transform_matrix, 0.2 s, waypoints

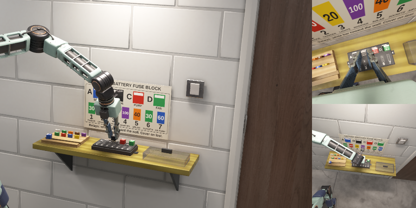R 316 -551 806, 44 -10 -89, -22 -97 0, 20. Base. Camera -1355 -839 1355, 97 6 -23, 8 -100 6
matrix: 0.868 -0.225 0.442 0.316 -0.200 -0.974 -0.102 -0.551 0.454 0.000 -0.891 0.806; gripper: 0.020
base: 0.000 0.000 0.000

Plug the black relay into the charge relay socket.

matrix: 0.868 -0.226 0.442 0.316 -0.201 -0.974 -0.103 -0.551 0.454 0.000 -0.891 0.802; gripper: 0.000
